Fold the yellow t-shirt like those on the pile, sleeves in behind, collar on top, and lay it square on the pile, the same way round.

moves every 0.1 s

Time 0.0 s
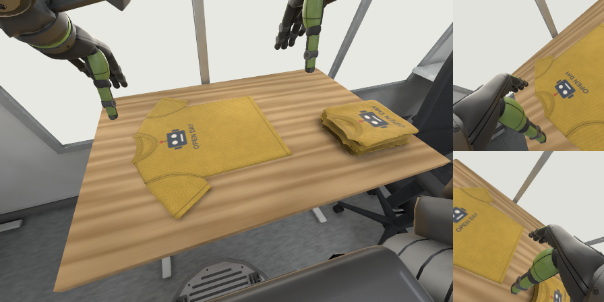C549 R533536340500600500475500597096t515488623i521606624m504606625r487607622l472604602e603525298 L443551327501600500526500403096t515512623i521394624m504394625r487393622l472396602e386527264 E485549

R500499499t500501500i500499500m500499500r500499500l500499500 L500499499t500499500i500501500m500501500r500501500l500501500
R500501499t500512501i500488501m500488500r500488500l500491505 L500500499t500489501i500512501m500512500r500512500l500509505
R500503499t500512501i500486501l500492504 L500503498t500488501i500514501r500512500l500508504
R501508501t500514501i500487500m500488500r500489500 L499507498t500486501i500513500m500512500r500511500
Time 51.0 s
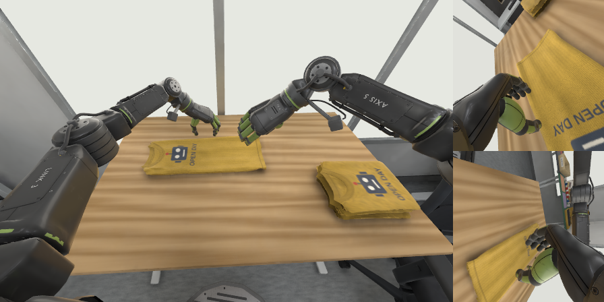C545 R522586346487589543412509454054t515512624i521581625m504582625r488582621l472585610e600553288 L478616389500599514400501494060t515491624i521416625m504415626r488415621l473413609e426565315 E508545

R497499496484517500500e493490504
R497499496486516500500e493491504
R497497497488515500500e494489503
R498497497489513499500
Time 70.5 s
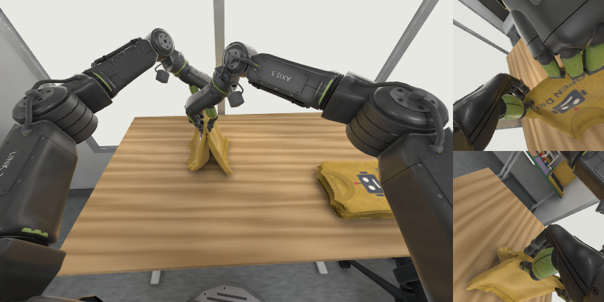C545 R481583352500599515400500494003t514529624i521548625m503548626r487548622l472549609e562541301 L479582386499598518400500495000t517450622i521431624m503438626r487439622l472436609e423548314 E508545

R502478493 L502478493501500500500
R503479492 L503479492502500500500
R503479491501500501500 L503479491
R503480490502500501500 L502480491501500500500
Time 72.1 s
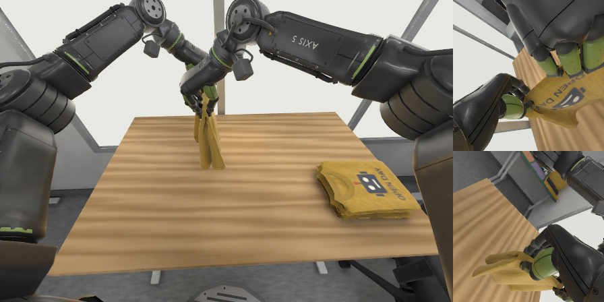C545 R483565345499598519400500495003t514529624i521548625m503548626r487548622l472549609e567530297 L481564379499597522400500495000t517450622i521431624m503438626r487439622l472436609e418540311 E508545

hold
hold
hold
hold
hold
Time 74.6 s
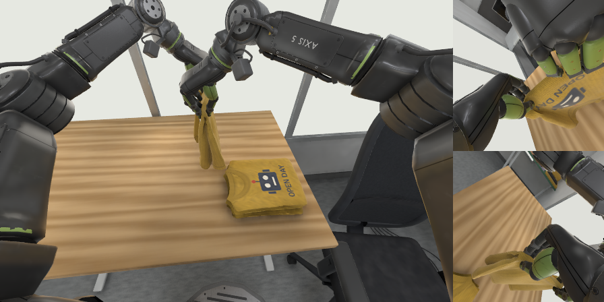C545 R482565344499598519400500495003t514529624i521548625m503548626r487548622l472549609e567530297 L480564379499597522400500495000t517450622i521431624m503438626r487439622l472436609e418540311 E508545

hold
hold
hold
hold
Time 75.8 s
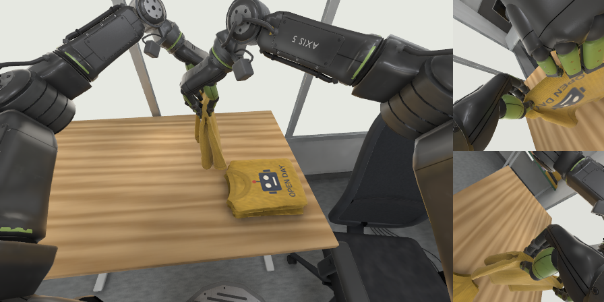C545 R483565345499598519400500495003t514529624i521548625m503548626r487548622l472549609e568530297 L481564379499597522400500495000t517450622i521431624m503438626r487439622l472436609e418540311 E508545

hold
hold
hold
hold
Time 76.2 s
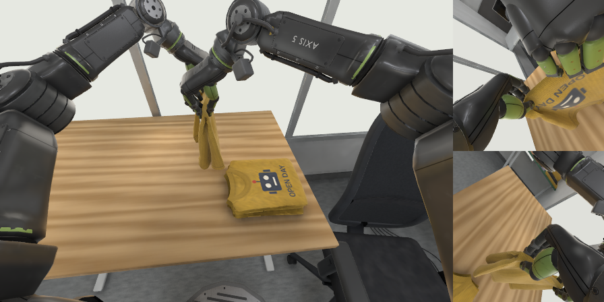C545 R483565345499598519400500495003t514529624i521548625m503548626r487548622l472549609e568530297 L481564379499597522400500495000t517450622i521431624m503438626r487439622l472436609e418540311 E508545

hold
hold
hold
hold
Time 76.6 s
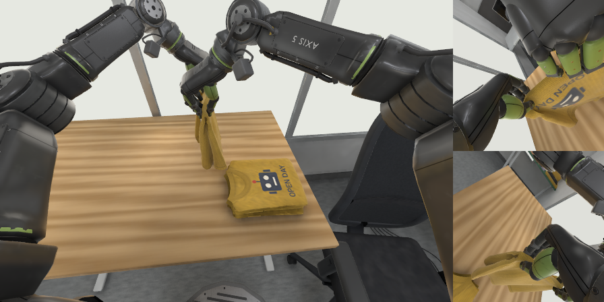C545 R483565345499598519400500495003t514529624i521548625m503548626r487548622l472549609e568530297 L481564379499597522400500495000t517450622i521431624m503438626r487439622l472436609e418540311 E508545

hold
hold
hold
hold
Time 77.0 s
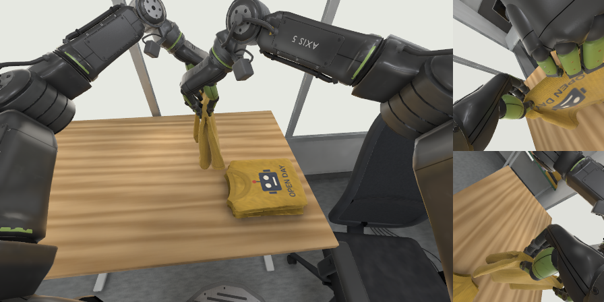C545 R483565345499598519400500495003t514529624i521548625m503548626r487548622l472549609e568530297 L481564379499597522400500495000t517450622i521431624m503438626r487439622l472436609e418540311 E508545

hold
hold
hold
hold
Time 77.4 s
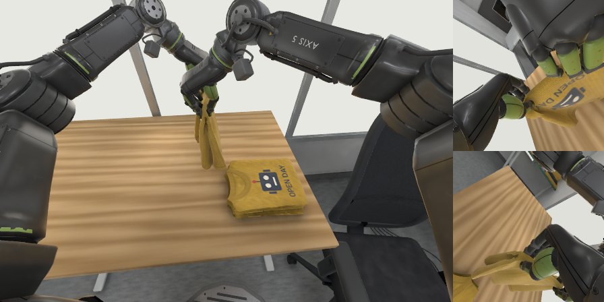C545 R483565345499598519400500495003t514529624i521548625m503548626r487548622l472549609e568530297 L481564379499597522400500495000t517450622i521431624m503438626r487439622l472436609e418540311 E508545

hold
hold
hold
hold
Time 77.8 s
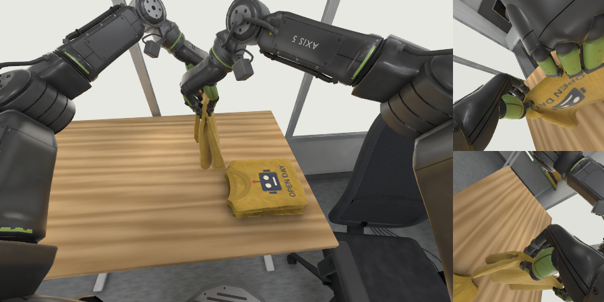C545 R483565345499598519400500495003t514529624i521548625m503548626r487548622l472549609e568530297 L481564379499597522400500495000t517450622i521431624m503438626r487439622l472436609e418540311 E508545

R501499497 L501499497
R500499494 L499499494
R498499490500500500500 L497498491
R496498486499499500500 L496498488499499500500
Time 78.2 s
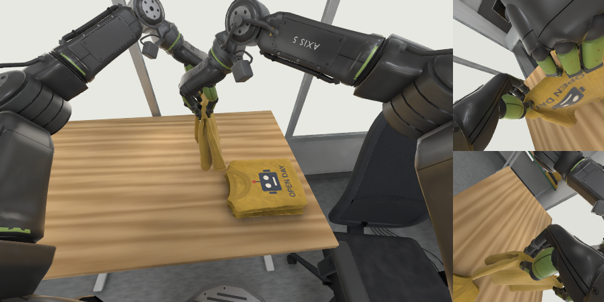C545 R482565342499598519400500495003t514529624i521548625m503548626r487548622l472549609e568530297 L480564377499597522400500495000t517450622i521431624m503438626r487439622l472436609e416540310 E508545

R495498482 L494499483
R495499479499499500500 L493499480499499500500
R496500477498499500500 L494500478
R496500477 L495500478499499500500
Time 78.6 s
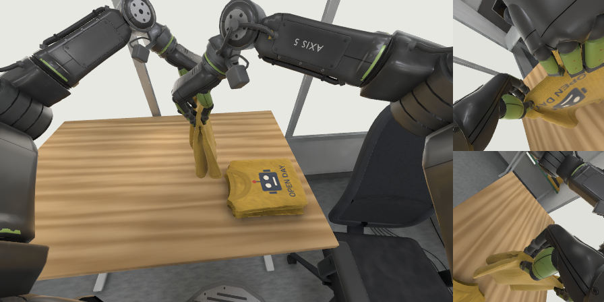C545 R480565334499599517400500493003t514529624i521548625m503548626r487548622l472549609e570528296 L477565369499598521400500493000t517450622i521431624m503438626r487439622l472436609e408541307 E508545

R497501477498499500500 L496501478499498500500
R499501477 L497501478
R500501477498499500500 L499501478499499500500e487499491
R501501477 L501502478498499500500e489498492
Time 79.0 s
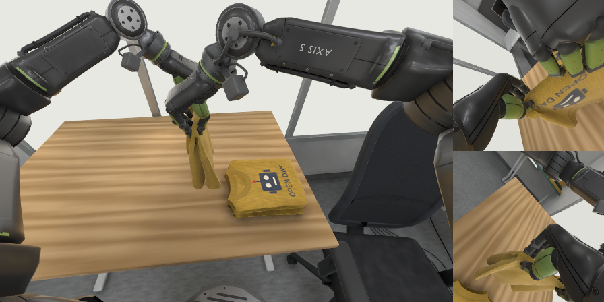C545 R479566325499599514400500492003t514529624i521548625m503548626r487548622l472549609e572526295 L475566360499598520400500491000t517450622i521431624m503438626r487439622l472436609e401542302 E508545

R502504475498500500500 L503504477
R504507475498500500500 L504507475498500500500
R505509475 L504509476498500500500
R505509478499500500500 L505510478498500500500
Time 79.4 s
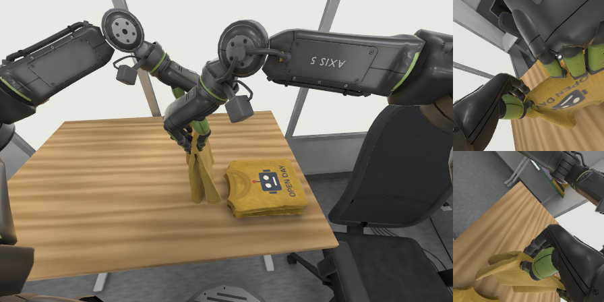C545 R479569316499599512400500491003t514529624i521548625m503548626r487548622l472549609e576525293 L476568351498598518400500491000t517450622i521431624m503438626r487439622l472436609e396543299 E508545

R506510484498500500500 L506509484498500500500
R507509489 L508508490
R513508494499500500500 L513508495499500500500
R518507496499500500500 L518508497
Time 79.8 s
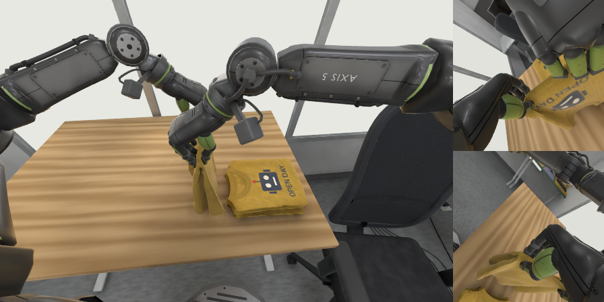C545 R483574310499599510400500491003t514529624i521548625m503548626r487548622l472549609e581526292 L480573345499599515400500491000t517450622i521431624m503438626r487439622l472436609e396545299 E508545

R524506498499500500500 L524506498499500500500
R526506498499500500500 L526505499e516496511
R526505499 L526504499
R525504499499500500500 L524503500
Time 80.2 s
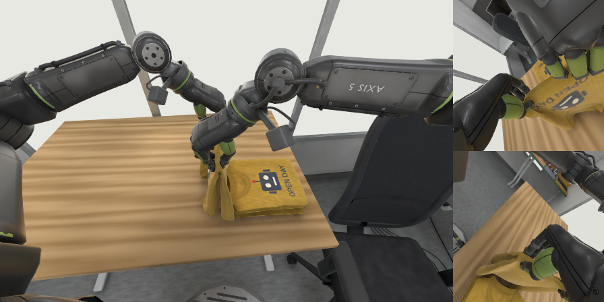C545 R493577310499600509400500491003t514529624i521548625m503548626r487548622l472549609e590530289 L490576345498599514400500491000t517450622i521431624m503438626r487439622l472436609e402544304 E508545

R523503500499500501500 L523503500499500501500
R523503500500500502500 L523503501499500502500
R523503500500500502500 L523503501500500503500
R523502500500500502500 L523502500
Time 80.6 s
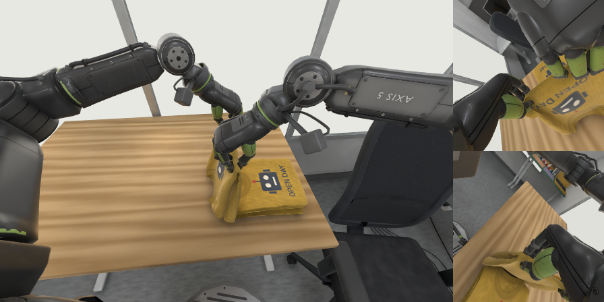C545 R503578310496600508400497491003t514529624i521548625m503548626r487548622l472549609e599534285 L500578346496599513400497492000t517450622i521431624m503438626r487439622l472436609e411543309 E508545

R523502500500500502500 L523501500500499502500
R523502500500500502500 L523502501500499502500
R522501500499500502500 L522501501501500502500e524494508
R521501500499500502500 L520501501501500502500e521494506
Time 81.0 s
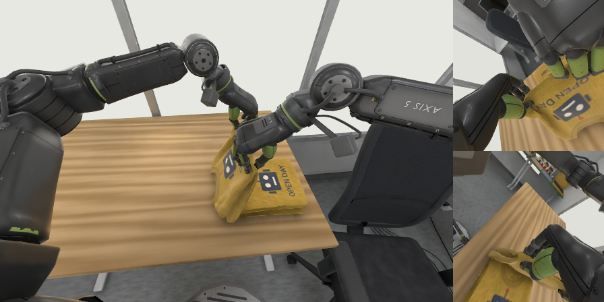C545 R513580311493599508401493491003t514529624i521548625m503548626r487548622l472549609e607539280 L510579346492599513401493491000t517450622i521431624m503438626r487439622l472436609e420541312 E508545

R518500501 L517500501500500501500e519495505
R513500500500500501500 L514499501500500501500e516498504
R508499500 L509498500
R505499499 L504499500
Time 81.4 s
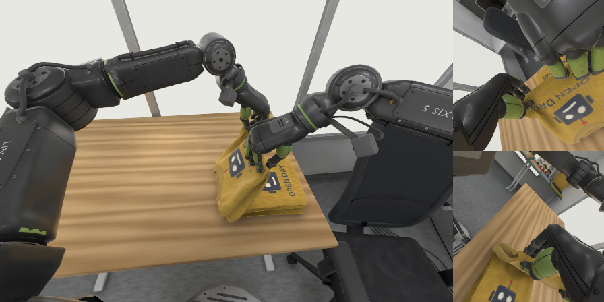C545 R519580311491599508401491491003t514529624i521548625m503548626r487548622l472549609e611541276 L516580347490599513401491491000t517450622i521431624m503438626r487439622l472436609e427540314 E508545

L501499500
hold
R499499499
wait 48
R501500499 L501499499
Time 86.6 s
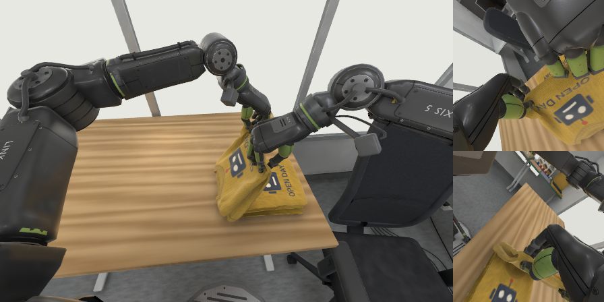C545 R520580312491599508401492491003t514529624i521548625m503548626r487548622l472549609e612541276 L517580347490599513401492491000t517450622i521431624m503438626r487439622l472436609e427540314 E508545

R504501499500500501500 L504501499500500501500
R508503499 L508503500
R511506500500500502500 L511505500500500502500
R515509500500500502500 L515508500500500502500
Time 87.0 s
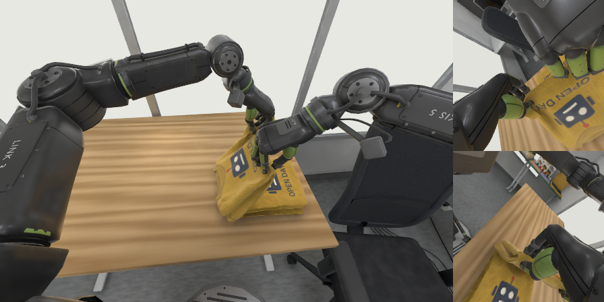C545 R523582312489599508401490491003t514529624i521548625m503548626r487548622l472549609e614544273 L520581347489598513401490491000t517450622i521431624m503438626r487439622l472436609e431540315 E508545

R518510500500500502500 L518510501500499503500
R519511500500500503500 L519512500500500503500
R519512500500501503500 L518512500499500503500
R518514500500501503500 L517513500
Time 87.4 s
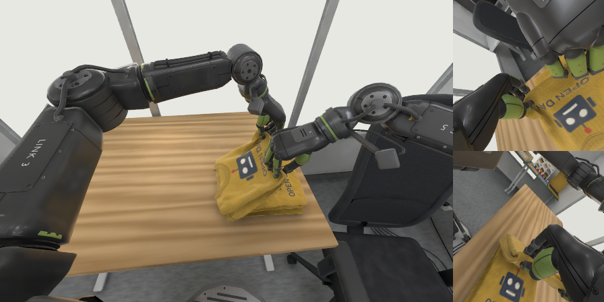C545 R531587313485599508401485491003t514530624i521548625m503548626r487548622l472549609e619549267 L528587348484598512401485491000t517450622i521431624m503438626r487439622l472436609e441542317 E508545

R517514500500500502500 L517513501500500502500
R517513500500500502500 L516513501500500503500e523502500
R517514500499500502500 L516514500500500503500
R516515500499500503500 L516514500501500502500
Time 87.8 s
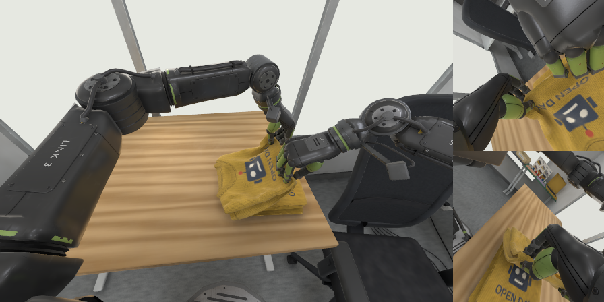C545 R538593313481598507402482492003t514530624i521548625m503548626r487548622l472549609e623554262 L535593348480597512402481492000t517450622i521431624m503438626r487439622l472436609e450543317 E508545

R515515500 L515515501501500502500
R515516500500500502500 L514515501500500502500
R515517500500500502500 L514516500500500502500
R514517500500500502500 L514517500500499503500
